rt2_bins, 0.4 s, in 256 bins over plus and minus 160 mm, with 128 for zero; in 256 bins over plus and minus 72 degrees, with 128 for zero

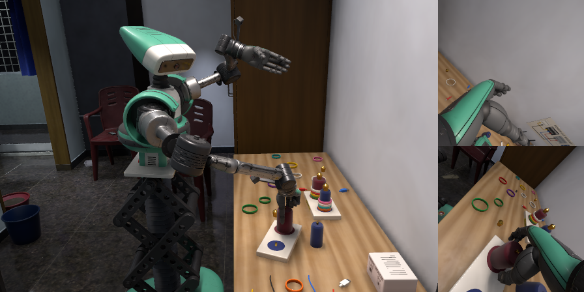R 475 -236 87, 0 -1 -100, 27 96 -1, 71, tips 15 4 124, 24 90 125, 7 89 125, -10 41 66, -22 39 60. L 458 -63 610, 50 -84 -20, -80 -54 26, 96, tips 15 12 123, 21 -106 124, 4 -106 125, -13 -107 122, -28 -104 102. Base. Camera 309 -1353 742, -5 94 -33, 100 4 -4

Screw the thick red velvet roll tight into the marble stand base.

0 128 129 128 128 128 208 66 128 128 128 128 128 128 128 128 128 128 128 128 128 128 128 128 128 128 128 128 128 0 128 128 128 128 128 128 128 128 128 128 128 128 128 128 128 128 128 128
